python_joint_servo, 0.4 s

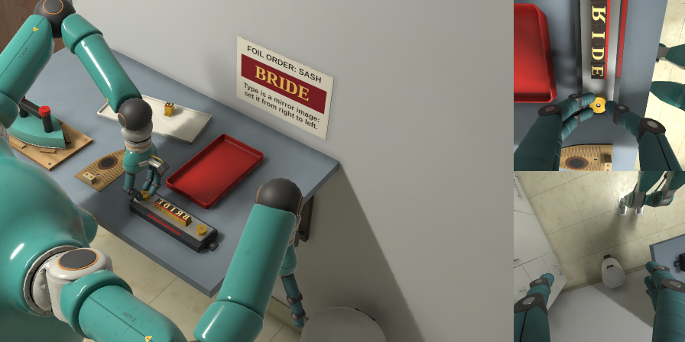R joints 100 113 -60 119 116 -100 -55, 351 -396 220, 0 0 -100, 0 100 0, 126, tips 0 -75 146, 12 74 147, -12 74 147. L joints 126 61 -103 128 -81 65 -77, 367 112 53, -1 0 -100, -97 -25 1, 14, tips 0 16 145, 12 -14 147, -12 -16 146. Torso joints 431. Base. Camera -139 -946 1207, 46 57 -68, 80 -61 3
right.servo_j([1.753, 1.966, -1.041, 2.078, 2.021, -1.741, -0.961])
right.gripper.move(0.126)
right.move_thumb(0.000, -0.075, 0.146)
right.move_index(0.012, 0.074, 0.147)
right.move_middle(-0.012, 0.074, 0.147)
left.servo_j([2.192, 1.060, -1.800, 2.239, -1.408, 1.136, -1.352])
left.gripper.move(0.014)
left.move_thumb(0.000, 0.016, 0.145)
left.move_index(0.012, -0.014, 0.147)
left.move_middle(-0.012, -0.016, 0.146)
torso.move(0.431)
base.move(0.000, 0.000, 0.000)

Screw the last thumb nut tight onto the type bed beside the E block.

right.servo_j([1.757, 1.968, -1.037, 2.077, 2.023, -1.745, -0.960])
left.servo_j([2.157, 1.067, -1.761, 2.245, -1.422, 1.168, -2.285])
left.gripper.move(0.000)
left.move_thumb(0.000, 0.010, 0.144)
left.move_index(0.012, -0.008, 0.145)
left.move_middle(-0.012, -0.010, 0.144)
torso.move(0.430)
